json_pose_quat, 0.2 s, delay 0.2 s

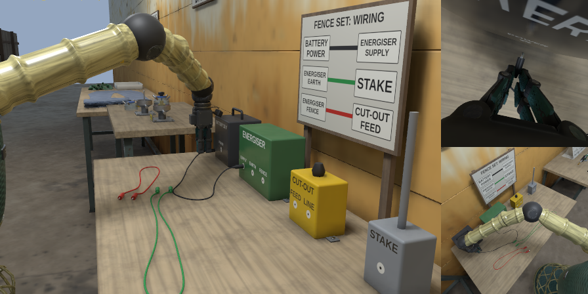R 836 248 882, 2 -1 -100, -8 -100 1, 12. Base. Camera 337 -1139 1235, 37 90 -23, 93 -38 0
{"arm": {"position": [0.836, 0.248, 0.882], "rotation": [0.004, 0.999, -0.041, 0.010], "gripper": 0.012}, "base": [0.000, 0.000, 0.000]}

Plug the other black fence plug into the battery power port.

{"arm": {"position": [0.839, 0.248, 0.882], "rotation": [0.005, 0.999, -0.045, 0.014], "gripper": 0.000}}
